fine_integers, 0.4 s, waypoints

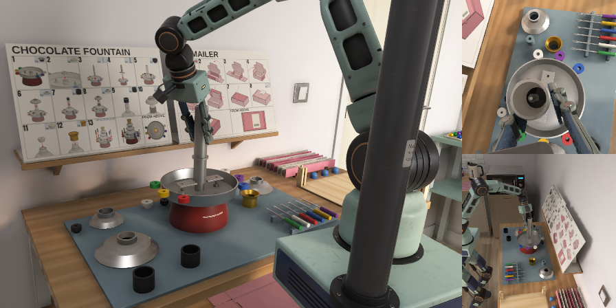R 541 138 1105, 25 -36 -90, -81 -59 0, 35. Base. Camera -390 497 1358, 86 -42 -29, -42 -90 5
54121,13777,110506,25609,-13052,5867,3505,0,0,0

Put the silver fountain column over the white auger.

54134,13781,109617,25613,-13066,5868,0,1,-2,0
